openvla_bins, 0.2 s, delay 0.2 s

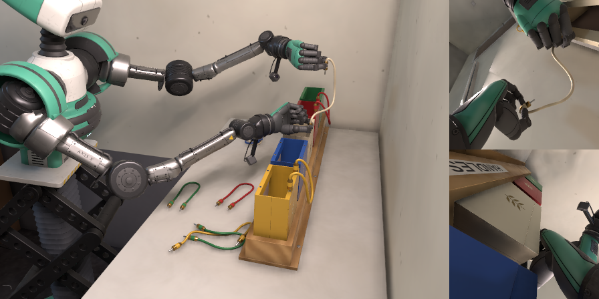R 256 -69 1207, 98 9 -15, 18 -45 88, 0, tips 18 35 106, 19 56 108, 7 45 63, -10 43 56, -22 42 51. L 297 -243 1200, 96 15 -25, 29 -44 85, 0, tips 18 -35 106, 19 -56 107, 6 -45 63, -10 -43 56, -22 -42 51. Base. Camera 641, -1 -91 -42

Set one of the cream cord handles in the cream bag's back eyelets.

120 126 128 128 128 128 4 127 124 130 127 133 131 128 128 128 128 128 128 128 128 128 128 128 128 128 128 128 0 128 128 128 128 128 128 128 128 128 128 128 128 128 128 128 128 128 128
